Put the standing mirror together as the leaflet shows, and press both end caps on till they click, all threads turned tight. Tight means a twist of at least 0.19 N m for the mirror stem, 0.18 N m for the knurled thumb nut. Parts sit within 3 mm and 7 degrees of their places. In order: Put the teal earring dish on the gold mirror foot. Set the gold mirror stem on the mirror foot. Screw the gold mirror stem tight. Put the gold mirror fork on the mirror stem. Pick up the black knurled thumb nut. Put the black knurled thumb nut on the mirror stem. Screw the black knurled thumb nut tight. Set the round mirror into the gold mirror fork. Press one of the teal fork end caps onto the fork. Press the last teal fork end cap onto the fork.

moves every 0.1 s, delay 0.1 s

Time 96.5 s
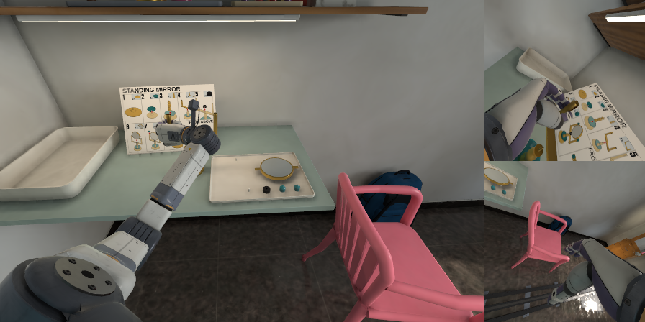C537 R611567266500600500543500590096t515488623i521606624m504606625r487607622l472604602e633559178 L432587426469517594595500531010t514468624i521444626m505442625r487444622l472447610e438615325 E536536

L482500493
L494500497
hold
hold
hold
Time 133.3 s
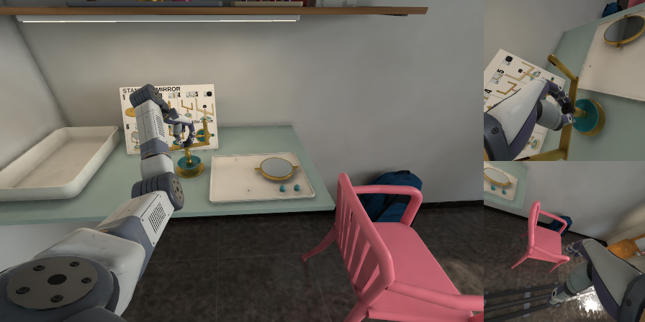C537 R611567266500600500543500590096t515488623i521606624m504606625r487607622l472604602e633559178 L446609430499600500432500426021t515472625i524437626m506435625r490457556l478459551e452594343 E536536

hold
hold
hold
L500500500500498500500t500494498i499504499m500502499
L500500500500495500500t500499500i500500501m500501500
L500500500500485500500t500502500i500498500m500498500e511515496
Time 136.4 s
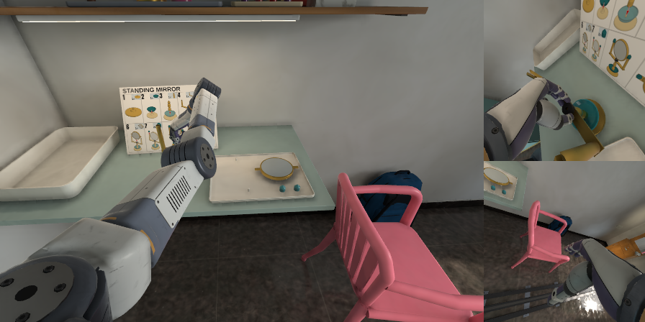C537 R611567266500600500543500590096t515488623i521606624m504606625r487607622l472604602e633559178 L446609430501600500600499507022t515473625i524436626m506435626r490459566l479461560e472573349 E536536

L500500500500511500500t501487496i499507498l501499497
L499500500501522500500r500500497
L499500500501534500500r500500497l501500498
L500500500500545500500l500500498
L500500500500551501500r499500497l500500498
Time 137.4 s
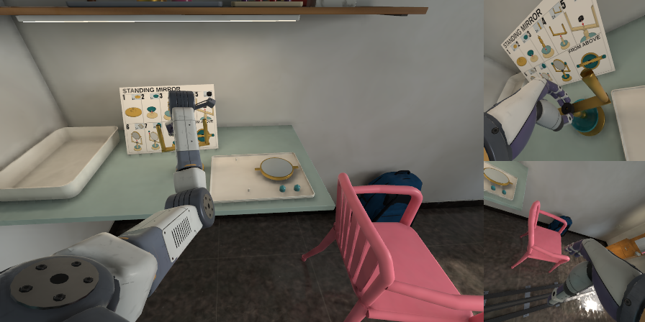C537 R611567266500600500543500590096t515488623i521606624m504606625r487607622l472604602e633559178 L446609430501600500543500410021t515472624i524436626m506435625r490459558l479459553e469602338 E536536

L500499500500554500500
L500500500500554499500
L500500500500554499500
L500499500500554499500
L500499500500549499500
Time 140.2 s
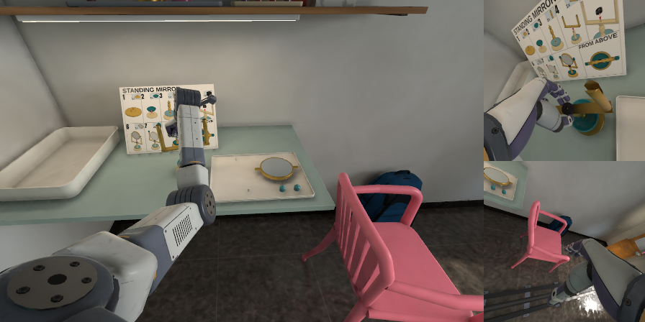C537 R611567266500600500543500590096t515488623i521606624m504606625r487607622l472604602e633559178 L446609430502600500568499426029t515475624i524431626m506432625r490460564l478460557e471600339 E536536

L500499500499451502500
L500499500499459501500l501500501
L499500500500464500500
L500500500500475500500
hold
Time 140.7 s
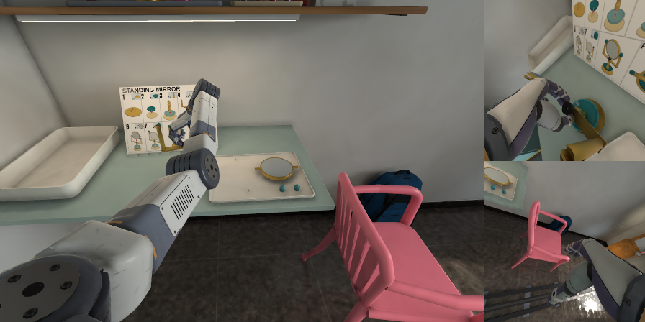C537 R611567266500600500543500590096t515488623i521606624m504606625r487607622l472604602e633559178 L446609429501600500600499498028t515474624i524431626m506432625r490460566l479460559e473579347 E536536

L500499500
L500500500500500500500
L500500500
Lt500495500i499507500m500505500
hold
L500501500t500499500i500507499m500505500
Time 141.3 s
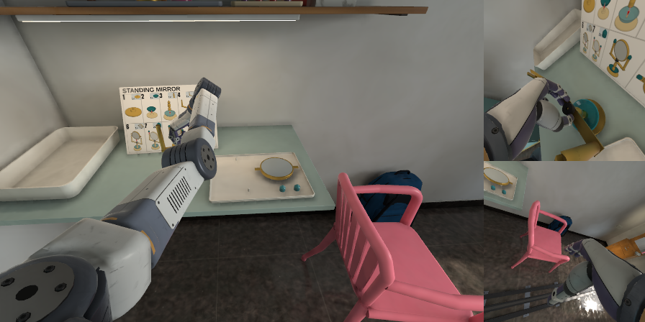C537 R611567266500600500543500590096t515488623i521606624m504606625r487607622l472604602e633559178 L446608429500600500600500508026t515474625i524433626m506433625r490460566l479460559e472574349 E536536

L500501501500501500500t500496499i500503499m500501499
L500501501500503500500t501491497i499505498m500502498r500500499l500500499
L500501501500506500500t501486496i499506498m500504498r500500497l500500497
L500501501500512500500
L500500501500524500500r500500497l501500498
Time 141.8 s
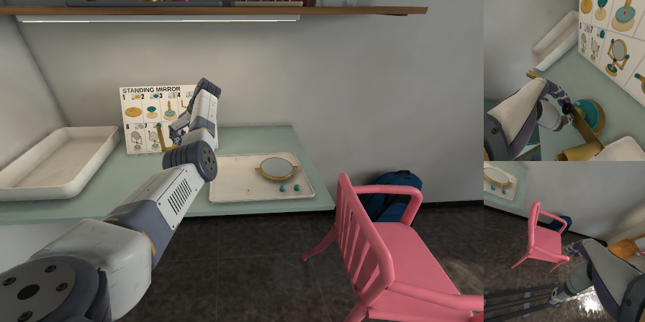C537 R611567266500600500543500590096t515488623i521606624m504606625r487607622l472604602e633559178 L445609430500600500600500504022t515472624i524436626m506435625r490460565l479460558e472576348 E536536

L500500500500536501500r500500497l501499498
L500500500500546501500m500505498l501499498
L500501500500551500500t502488497r500500497l500500498
L499500500500553500500l500500498
L499500500500554500500r500499497l500500498
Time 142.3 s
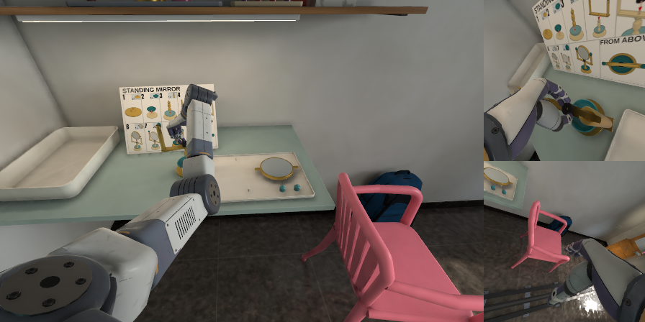C537 R611567266500600500543500590096t515488623i521606624m504606625r487607622l472604602e633559178 L446609430500600500584500445021t514472624i524436626m507435625r490460560l479460554e474596341 E536536

L500501500500554500500
L500500500500555500500r500499498l500499498
L500500500500554500500
L500500500500554500500
L500500500500554499500i498507498r499499499
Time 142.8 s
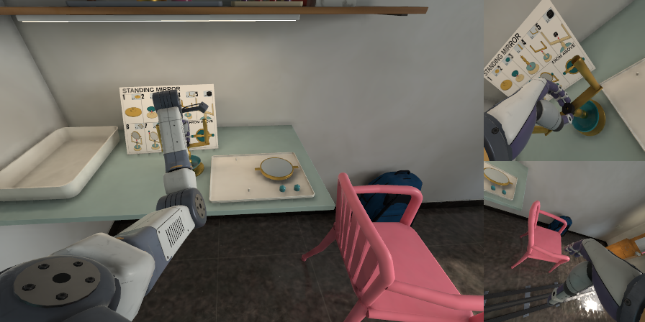C537 R611567266500600500543500590096t515488623i521606624m504606625r487607622l472604602e633559178 L446609430499600500506500400021t515472624i524436626m507436625r490459557l478459551e464602338 E536536

L500500500500554499500e472472515
L500500500500555499500
L500500500500548499500
L499500500500529499500
hold
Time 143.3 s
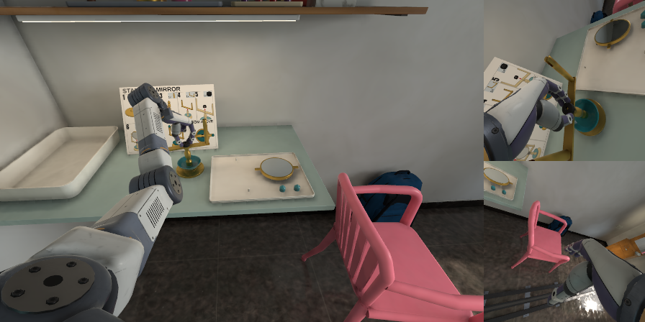C537 R611567266500600500543500590096t515488623i521606624m504606625r487607622l472604602e633559178 L445609430499600500425500434021t516472624i523436626m507436625r490458556l478459551e450588345 E536536

L500500499
hold
hold
hold
L500500500
Lt500492498i500505499m500503499
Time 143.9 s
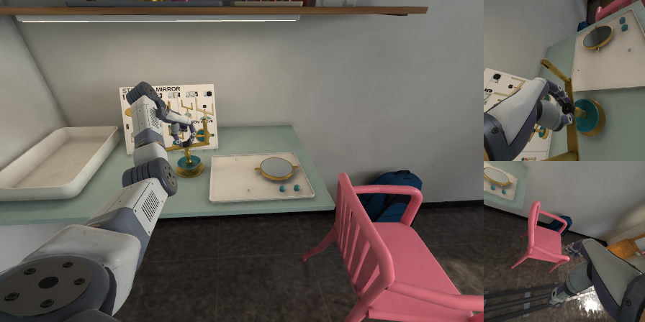C537 R611567266500600500543500590096t515488623i521606624m504606625r487607622l472604602e633559178 L445609430500600500419500441021t516472624i523436626m507436625r490458556l478459551e448586346 E536536

L500500500500498500500t500498500i500501500m500501500
L500500500500493500500t500502500i500498500m500498500
L500500500500484500500t500503500i499497500m500497500
L500500500500472500500
L500500500499459500500t500501500m500499500
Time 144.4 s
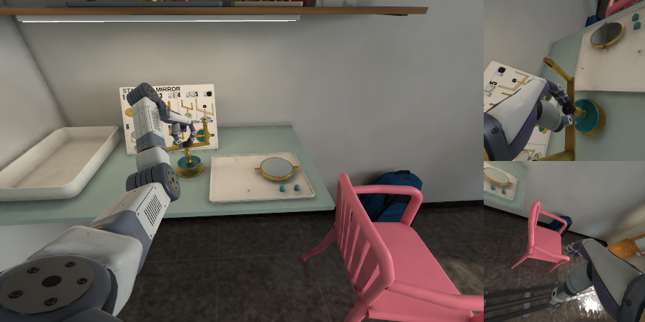C537 R611567266500600500543500590096t515488623i521606624m504606625r487607622l472604602e633559178 L445609430500600500429500430027t515474624i523433626m507433625r490458556l478459551e450589345 E536536

L501501500499449500500i500498500r500501504l500500503e531531486
L501500500500444501500i500499499l500501503
L501500500500443501500m500499500l501502506
L500500500500443501500r500501505
L500500500500443501500l500500503
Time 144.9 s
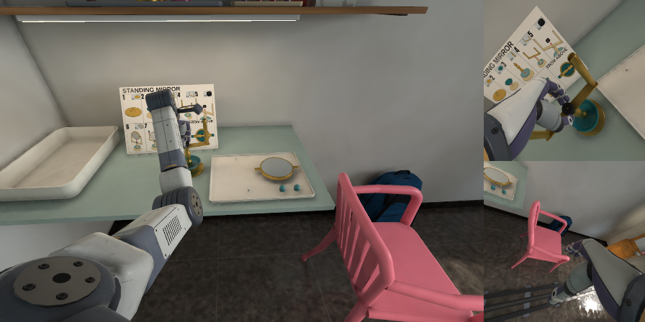C537 R611567266500600500543500590096t515488623i521606624m504606625r487607622l472604602e633559178 L445609430501600500510500401028t515475624i523432625m507432625r490459561l479460556e463602339 E536536

L501499501500443501500r500500504l500500502
L501499501500443501500r500500502
L501499501499443501500r500500502
L500500500499446501500l501500501
L500499500500454501500
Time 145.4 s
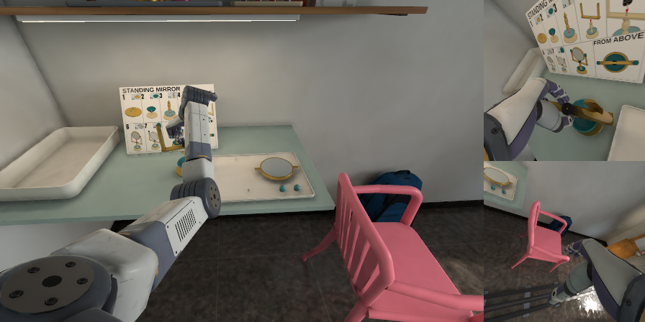C537 R611567266500600500543500590096t515488623i521606624m504606625r487607622l472604602e633559178 L446609430501600500588499453029t515475624i523432625m507431625r490460566l478461559e474596341 E536536

L500499500500462501500
L500499501499467501500
L499499500499477500500
L499500499500489500500
hold
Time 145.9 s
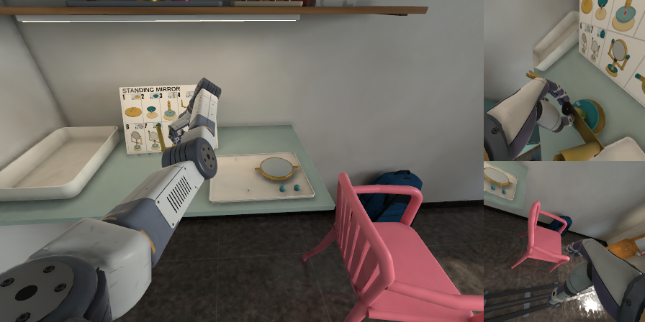C537 R611567266500600500543500590096t515488623i521606624m504606625r487607622l472604602e633559178 L445609430500600500600500508029t515475624i523432625m507431625r490460566l479461559e472573349 E536536

hold
hold
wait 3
L500501501
hold
hold
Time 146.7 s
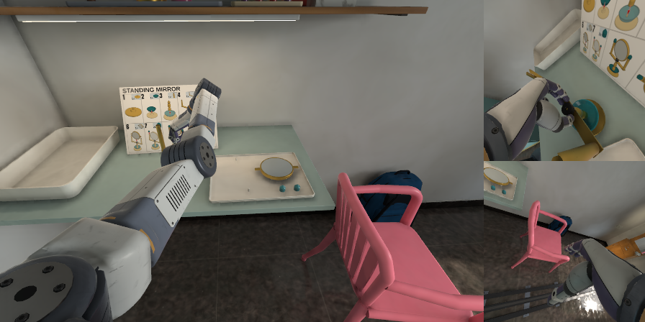C537 R611567266500600500543500590096t515488623i521606624m504606625r487607622l472604602e633559178 L445609430500600500600500508029t515475624i523432625m507431625r490460566l479461559e472573349 E536536

hold
L500499500t500495500i501503500m500504500
L500498499
L500498499500501500500t499500500i500504500m500504500
L500499500500503500500i500504500m500505500
L500500500500506500500i500504500m499500500
